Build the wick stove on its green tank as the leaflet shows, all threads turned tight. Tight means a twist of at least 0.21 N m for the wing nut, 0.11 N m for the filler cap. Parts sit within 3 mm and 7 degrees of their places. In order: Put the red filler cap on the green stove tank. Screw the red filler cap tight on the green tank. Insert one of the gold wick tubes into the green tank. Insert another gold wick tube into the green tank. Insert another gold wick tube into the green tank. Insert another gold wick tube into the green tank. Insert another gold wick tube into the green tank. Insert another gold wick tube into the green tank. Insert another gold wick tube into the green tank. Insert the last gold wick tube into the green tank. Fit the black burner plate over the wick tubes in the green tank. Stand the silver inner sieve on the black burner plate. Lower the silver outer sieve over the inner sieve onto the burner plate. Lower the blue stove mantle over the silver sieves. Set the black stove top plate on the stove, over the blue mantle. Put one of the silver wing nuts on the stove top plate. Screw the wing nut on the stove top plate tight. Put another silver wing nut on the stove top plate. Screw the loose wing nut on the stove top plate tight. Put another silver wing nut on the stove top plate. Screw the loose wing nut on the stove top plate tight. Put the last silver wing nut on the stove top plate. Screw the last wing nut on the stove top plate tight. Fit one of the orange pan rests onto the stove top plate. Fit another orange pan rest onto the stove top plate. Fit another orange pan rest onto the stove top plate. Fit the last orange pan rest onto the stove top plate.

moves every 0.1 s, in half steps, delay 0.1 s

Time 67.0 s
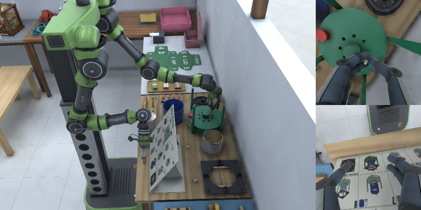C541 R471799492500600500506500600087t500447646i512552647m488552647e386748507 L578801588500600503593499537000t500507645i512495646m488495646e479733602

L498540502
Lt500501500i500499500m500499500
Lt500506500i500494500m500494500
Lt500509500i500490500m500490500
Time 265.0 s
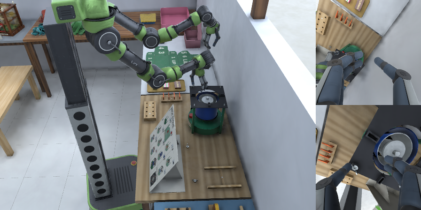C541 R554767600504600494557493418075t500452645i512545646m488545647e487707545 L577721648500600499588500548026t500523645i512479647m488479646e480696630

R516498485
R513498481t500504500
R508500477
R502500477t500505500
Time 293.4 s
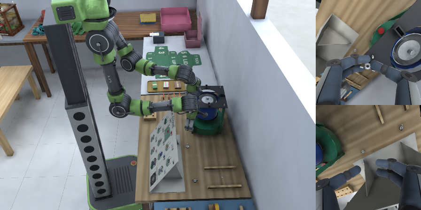C541 R536776521500600500463500407030t500476630i512523631m488523631e443728514 L541766561499600501582500557005t500513629i512495629m488486631e453714596

L499510502
hold
hold
hold
hold
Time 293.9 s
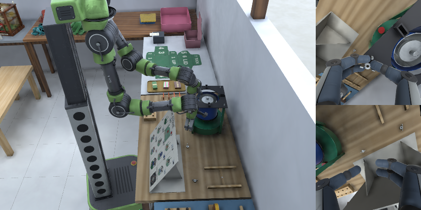C541 R535776521500600500463500407030t500476630i512523631m488523631e443728514 L541767561499600500582500558005t500513629i512495629m488486631e453713596

hold
hold
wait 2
L502504511499498497500
L507510522
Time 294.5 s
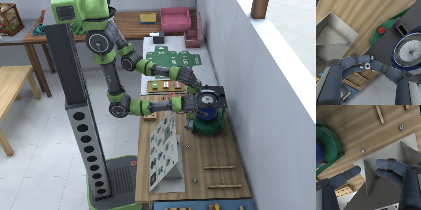C541 R535776521500600500463500407030t500476630i512523631m488523631e443728514 L542768561500600500582500558005t500513629i512495629m488486631e453713596

L507520522
L502524511
L498526506
L497522501501500498500
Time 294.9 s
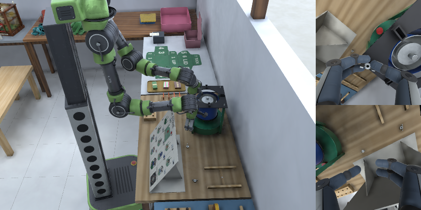C541 R535776521500600500463500407030t500476630i512523631m488523631e443728514 L543772564500600500581500558005t500513629i512495629m488486631e453714597

L497514501
hold
hold
R497498501
hold
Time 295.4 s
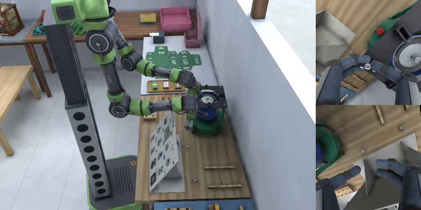C541 R535776521500600500463500407030t500476630i512523631m488523631e443728514 L543773564501600500581499558005t500513629i512495629m488487631e453714597

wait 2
Lt500498499m500502499
L497498501t500499500m500501500
Lt500502500i500498500m500498500
Lt500503500i500497500m500497500
Lt500504500i500495500m500496500
L497496501t500509500i500487501m500492500
L497480501t500513500i500483501m500486500
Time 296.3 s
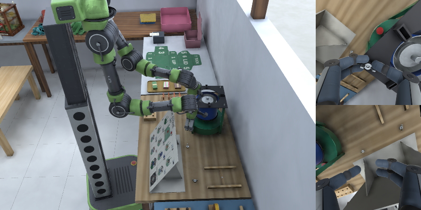C541 R535776521500600500463500407030t500476630i512523631m488523631e443728514 L543773564501600500581499558014t500518629i512490629m488482631e453714597

L497464501t500504500i500492501m500495500
L494462498499494502500t500508501i500489501m500492500
L491468495497484501500t500513507i500484505m500487507
L488476487497474503500t500519515i500476516m500479516
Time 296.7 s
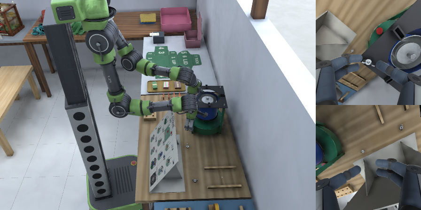C541 R535776521500600500463500407030t500476630i512523631m488523631e443728514 L542768563500600500579500561039t500529631i512475632m488471632e454713596

L485478484496466505500t500514514m500484515
L483480481495462507500
L483482481496460505500t500504504
L485484482496464505500m500501500
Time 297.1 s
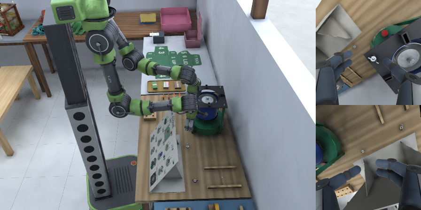C541 R535776521500600500463500407030t500476630i512523631m488523631e443728514 L540765560498600497566503575071t500543645i512455646m488455647e456712594

L486486486497468503500
L489486490497476503500t500501500
L489490494497482501500
hold
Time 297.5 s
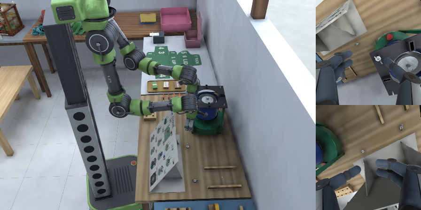C541 R535776521500600500463500407030t500476630i512523631m488523631e443728514 L538763557497600495551506586073t500545646i512455646m488456647e458709592

hold
hold
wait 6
L494508498499500502500
L492516497
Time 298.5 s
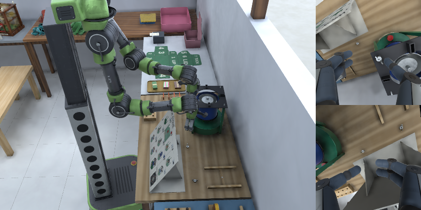C541 R535776521500600500463500407030t500476630i512523631m488523631e443728514 L538762557497600494549507587073t500546646i512455646m488456646e458709591

L492522497
L496520499
L504514501
L511504500
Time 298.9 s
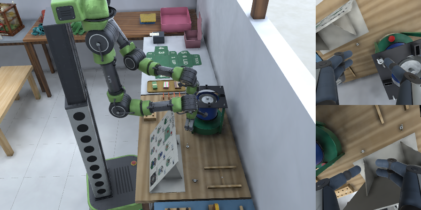C541 R535776521500600500463500407030t500476630i512523631m488523631e443728514 L538766556496600494549507587073t500546646i512455646m488456646e458709591

L516500497
L515498493
L512500490
L510498484
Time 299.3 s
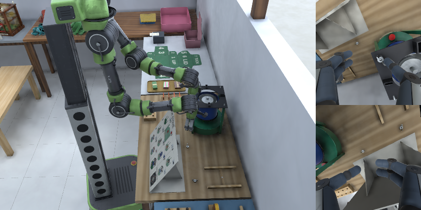C541 R535776521500600500463500407030t500476630i512523631m488523631e443728514 L540767556496600494549507587073t500546646i512455646m488456646e461707590

L507498481
L504498478
L500498477t500498500
L494498476t500497500
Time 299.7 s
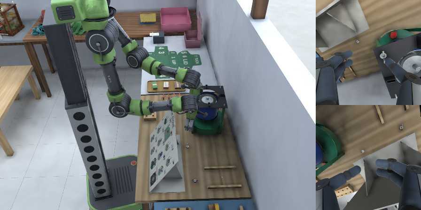C541 R535776521500600500463500407030t500476630i512523631m488523631e443728514 L542767553496600494549507587075t500548645i512455646m488456646e463704588

L489498479
L486498480t500496500
L483498483498500499500m500497500
L480498486t500495500m500496500
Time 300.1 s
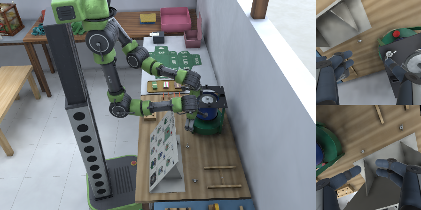C541 R536776521500600501463500407029t500476630i512523631m488523631e443728514 L541767549496600494549507587074t500548645i512455646m488458646e463703586

L477498492t500495500
L475498497m500497500
L475498504m500499500
L477498511t500498500m500501500
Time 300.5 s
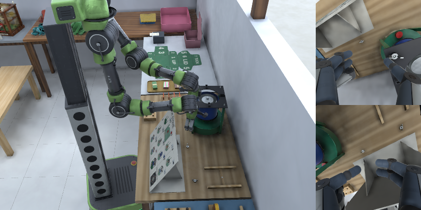C541 R535776521500600500463500407030t500476630i512523631m488523631e443728514 L538767547496600493549508587072t500544645i512455646m488454647e460705586

L478498513
L481500517
L484500520t500502500
L488500521t500503500
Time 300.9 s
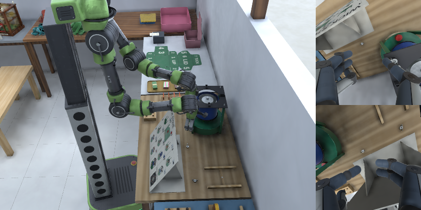C541 R535776521500600500463500407030t500476630i512523631m488523631e443728514 L535767549496600493549508587069t500542645i512455646m488455647e457708588

L492500523t500504500
L496500522t500504500
L500500523t500505500
L502500522
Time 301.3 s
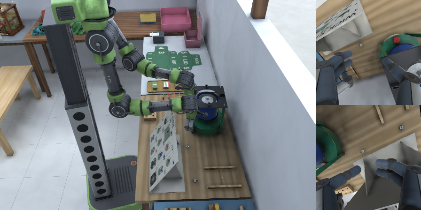C541 R535776521500600500463500407030t500476630i512523631m488523631e443728514 L534767552496600493549508587070t500543645i512455646m488455647e456710591

L508500520t500505500
L513498517t500505500
L516498514t500505500
L517498511t500505500
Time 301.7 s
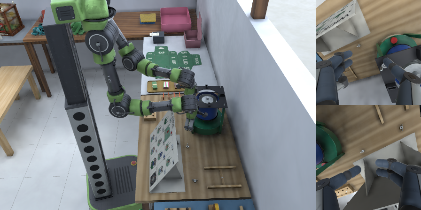C541 R535776521500600500463500407030t500476630i512523631m488523631e443728514 L535767556496600494549508587072t500544645i512455646m488455647e457710592

L519498505t500505500
L520498499
L519498494
L516498491t500501500
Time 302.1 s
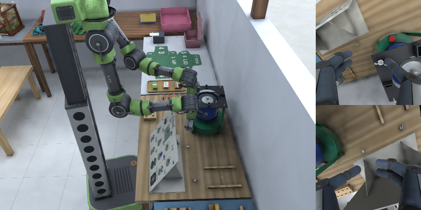C541 R535776521500600500463500407030t500476630i512523631m488523631e443728514 L539767556496600494549508587076t500548645i512455646m488455647e460707591

L513498488
L511498483t500498500
L506498479
L501498479t500497500
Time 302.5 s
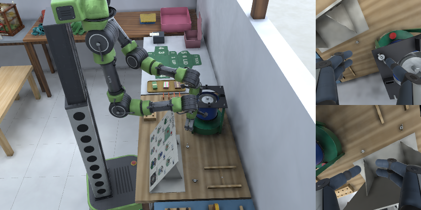C541 R535776521500600500463500407030t500476630i512523631m488523631e443728514 L541767554496600494548508587077t500550645i512455646m488455647e462705589

L498498478t500496500
L493498478t500495500
L489498479
L485498482t500494500m500497500
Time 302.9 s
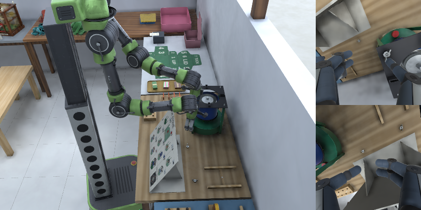C541 R536776521500600500463500407029t500477630i512523631m488523631e443728514 L542767550496600494549508587075t500549645i512455646m488459647e463703586

L482498485m500496500
L478498490t500494500m500495500
L477498494
L476500502m500498500
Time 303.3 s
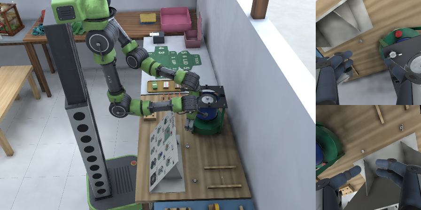C541 R536776521500600501463500407030t500476630i512523631m488523631e443728514 L539767547496600493549508587072t500545645i512455646m488455647e461704586

L476500506m500501500
L477500511t500499501
L480498514t500500501
L480500518t500502500
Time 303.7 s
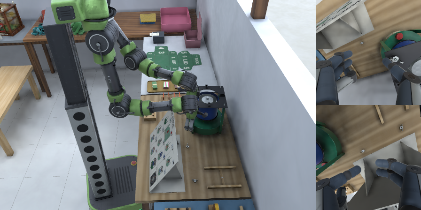C541 R535776521500600500463500407030t500476630i512523631m488523631e443728514 L536767548496600493549508587069t500541646i512455646m488455647e458707587

L484500520t500503500
L488500521t500504500
L494500523t500505500
L498500523
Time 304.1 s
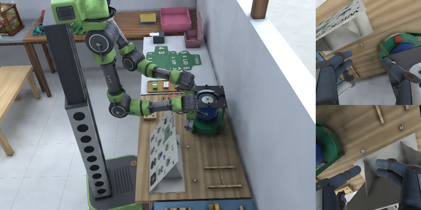C541 R535776521500600500463500407030t500476630i512523631m488523631e443728514 L534767551496600493549508587070t500542646i512455646m488455647e456709590

L502500524t500505500
L505498521
L508498520t500505500
L513498517
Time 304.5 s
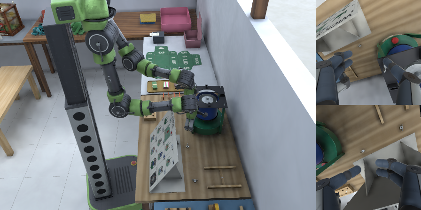C541 R535776521500600500463500407030t500476630i512523631m488523631e443728514 L534767554496600494549508587071t500544646i512455646m488455647e456710591

L517500513t500505499
L518500509t500505499
L520498503
L520498499
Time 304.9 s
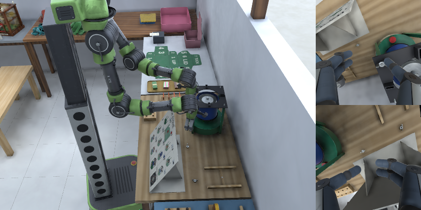C541 R535776521500600500463500407030t500476630i512523631m488523631e443728514 L537768556496600494549508587075t500547645i512455646m488455647e458709591

L517496494
L514498490t500501500
Lt500499500
L502498494t500498500
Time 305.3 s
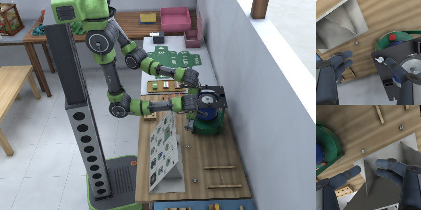C541 R535776521500600500463500407030t500476630i512523631m488523631e443728514 L541767555496600494548508587077t500550645i512455646m488455647e461706590

Lt500497500
Lt500496501
L497498501t500495501
hold
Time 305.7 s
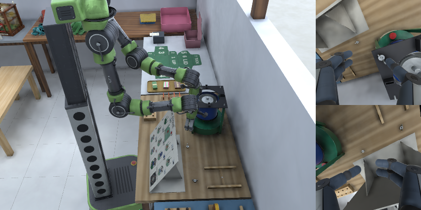C541 R535776521500600500463500407030t500476630i512523631m488523631e443728514 L541767555496600493549508587076t500549645i512455646m488455647e461706590

Lt500495500
Lt500495500
Lt500495500
Lt500495500
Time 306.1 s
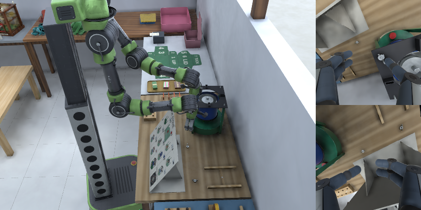C541 R536776521500600500463500407030t500476630i512523631m488523631e443728514 L541767555496600493549508587075t500547646i512455646m488455647e461706590

hold
Lt500495500
hold
L496498499
